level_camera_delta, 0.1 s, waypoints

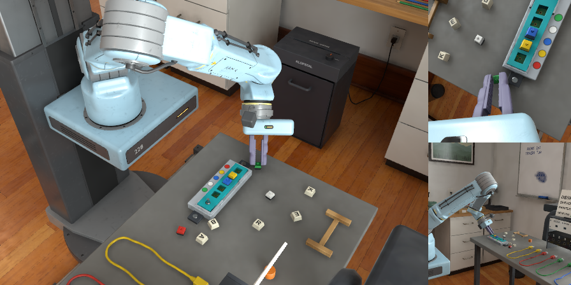R 88 683 663, -2 75 -66, -100 1 4, 11. Camera 1529, 0 69 72, 100 0 0

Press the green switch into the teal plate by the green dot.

R491467490500500500495
